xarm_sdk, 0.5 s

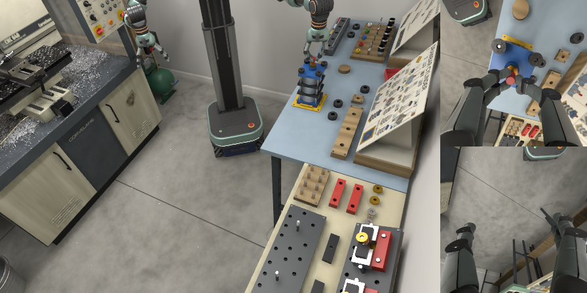R 438 -361 1097, 12 2 -99, 0 100 2, 126, tips 0 -75 146, 12 74 147, -12 74 147. L 645 372 1085, -3 -1 -100, 34 94 -2, 4, tips 0 9 145, 12 -13 147, -12 -12 146. Base. Camera 1772 -61 1866, -67 -4 -74, 11 98 -15
right.set_servo_cartesian([438.2, -361.3, 1097.0, 178.7, 6.6, -180.0])
right.set_gripper_position(850)
right.move_thumb(0.0, -74.9, 145.6)
right.move_index(11.5, 73.6, 146.7)
right.move_middle(-11.5, 73.6, 146.7)
left.set_servo_cartesian([645.0, 371.9, 1085.1, -178.9, -1.5, 160.2])
left.set_gripper_position(30)
left.move_thumb(0.0, 9.4, 145.3)
left.move_index(11.5, -12.6, 146.5)
left.move_middle(-11.5, -11.6, 146.2)
base.move(0.0, 0.0, 0.0)

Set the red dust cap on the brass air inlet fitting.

right.set_servo_cartesian([437.6, -361.4, 1097.2, 178.7, 6.7, -180.0])
left.set_servo_cartesian([643.9, 372.6, 1069.5, -179.0, -1.4, 160.2])
left.set_gripper_position(0)
left.move_thumb(0.0, 1.5, 142.1)
left.move_index(11.5, -5.2, 143.8)
left.move_middle(-11.5, -6.4, 144.4)
